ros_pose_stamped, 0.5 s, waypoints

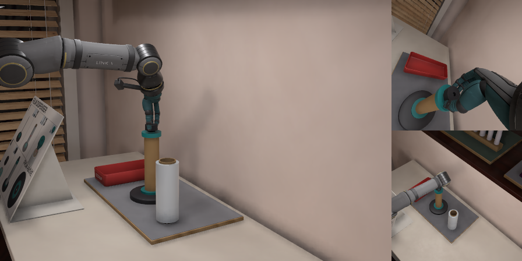R 655 -17 986, 0 0 -100, 59 81 0, 31, tips 14 16 105, 17 60 106, 3 59 106. Base. Camera 148 -1105 1241, 50 84 -22, 86 -51 1
pose: {position: {x: 0.6554, y: -0.0172, z: 0.9856}, orientation: {x: 0.311, y: 0.950, z: 0.000, w: 0.001}}
gripper: {position: 0.0311}
thumb: {thumb_x: 0.0141, thumb_y: 0.0159, thumb_z: 0.1048}
index: {index_x: 0.0175, index_y: 0.0600, index_z: 0.1058}
middle: {middle_x: 0.0027, middle_y: 0.0594, middle_z: 0.1058}
base: {forward: 0.0000, left: 0.0000, turn_left: 0.000}

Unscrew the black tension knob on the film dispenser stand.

pose: {position: {x: 0.6540, y: -0.0172, z: 0.9841}, orientation: {x: 0.671, y: 0.741, z: -0.003, w: -0.002}}
gripper: {position: 0.0463}
thumb: {thumb_x: 0.0133, thumb_y: 0.0089, thumb_z: 0.1048}
index: {index_x: 0.0175, index_y: 0.0683, index_z: 0.1058}
middle: {middle_x: 0.0028, middle_y: 0.0677, middle_z: 0.1057}
base: {forward: 0.0001, left: 0.0000, turn_left: 0.000}
